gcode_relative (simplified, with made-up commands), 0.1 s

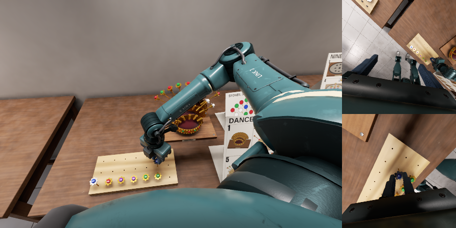R 353 -162 95, -1 2 -100, -96 -28 1, 21. L 450 201 484, 0 0 -100, 0 -100 0, 110. Base. Head -36 46. Camera 95 -47 638, 57 -41 -72, -58 -81 0

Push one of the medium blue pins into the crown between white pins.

T1 G91 G1 X-0.3 Y-0.3 Z-2.2
